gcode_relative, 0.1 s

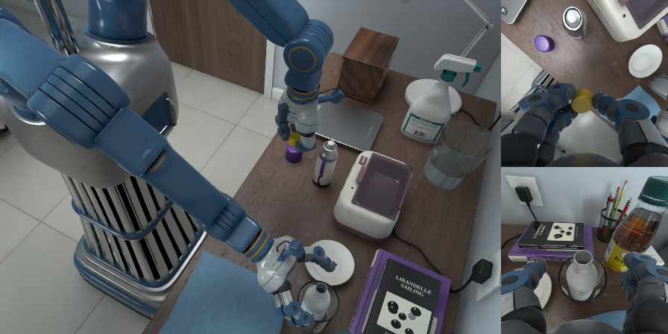R 704 -201 928, 90 -4 -43, -4 -100 0, 95, tips 0 -60 116, 15 58 117, -16 58 118. L 551 46 1028, 1 0 -100, 77 -64 1, 17, tips 0 20 115, 16 -19 118, -15 -19 117. Camera 720 -500 1631, -28 56 -78, 88 47 1

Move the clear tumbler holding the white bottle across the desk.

T1 G91 G1 X1.5 Y-0.2 Z-11.3 A0.0 B0.0 C0.0 S95.6
T2 G91 G1 X1.2 Y0.7 Z5.2 A0.0 B0.0 C0.0 S1.1
